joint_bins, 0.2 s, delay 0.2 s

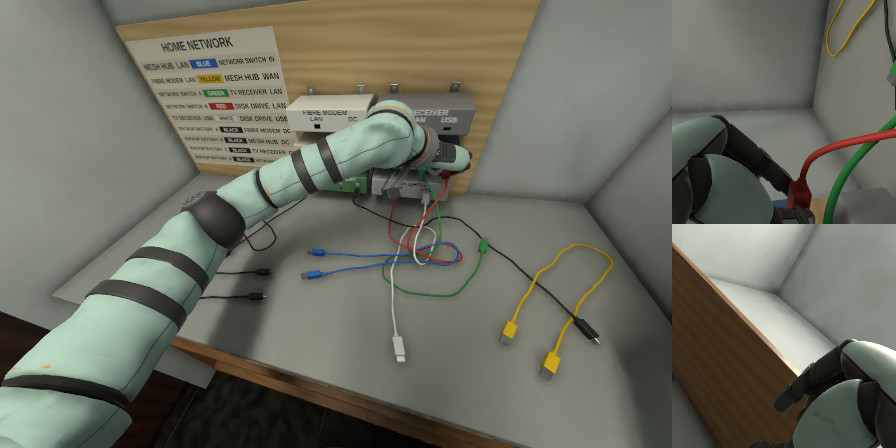R joints 83 33 24 116 -141 66 132, 540 -207 527, 92 38 10, -26 42 87, 16, tips 13 20 105, 12 60 105, 5 36 62. L joints 96 36 -52 84 79 -56 -15, 683 -59 147, 67 -10 -74, -4 99 -16, 4, tips 12 -27 105, 13 -50 107, 6 -38 55. Torso joints 113. Base. Head 17 27. Camera 246 25 414, 66 26 -70, 27 -96 -9

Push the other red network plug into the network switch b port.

128 128 128 128 128 128 128 51 128 128 128 128 128 128 128 128 128 128 128 128 127 129 128 127 0 128 126 127 128 130 127 128 128 127 128 128 128 128 128 128
